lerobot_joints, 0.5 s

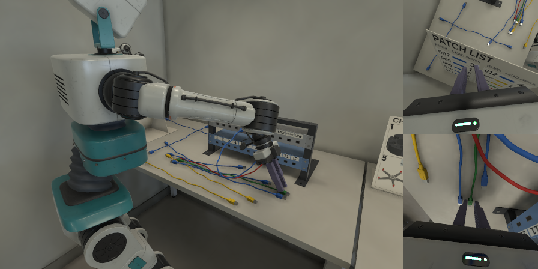R joints 78 39 -103 80 -122 85 126, 544 -369 28, 12 -49 -86, 97 23 0, 21. L joints 139 91 -121 88 -77 94 135, 414 525 269, 24 -24 -94, -70 -71 0, 23. Torso joints 345. Base. Camera -152 -754 530, 58 73 -36, 78 -62 0
{"right_j1.pos": 78.3, "right_j2.pos": 38.6, "right_j3.pos": -103.1, "right_j4.pos": 79.7, "right_j5.pos": -121.7, "right_j6.pos": 85.2, "right_j7.pos": 126.2, "right_grip.pos": 17, "left_j1.pos": 138.6, "left_j2.pos": 90.5, "left_j3.pos": -121.2, "left_j4.pos": 87.5, "left_j5.pos": -76.6, "left_j6.pos": 93.7, "left_j7.pos": 135.0, "left_grip.pos": 18, "t1.pos": 345.1, "forward.pos": 0.0, "left.pos": 0.0, "turn_left.pos": 0.0}

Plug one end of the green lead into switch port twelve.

{"right_j1.pos": 77.4, "right_j2.pos": 38.1, "right_j3.pos": -103.3, "right_j4.pos": 78.9, "right_j5.pos": -122.2, "right_j6.pos": 84.3, "right_j7.pos": 126.5, "right_grip.pos": 17, "left_j1.pos": 138.6, "left_j2.pos": 90.5, "left_j3.pos": -121.2, "left_j4.pos": 87.5, "left_j5.pos": -76.6, "left_j6.pos": 93.7, "left_j7.pos": 135.0, "left_grip.pos": 18, "t1.pos": 345.1, "forward.pos": 0.0, "left.pos": 0.0, "turn_left.pos": 0.0}
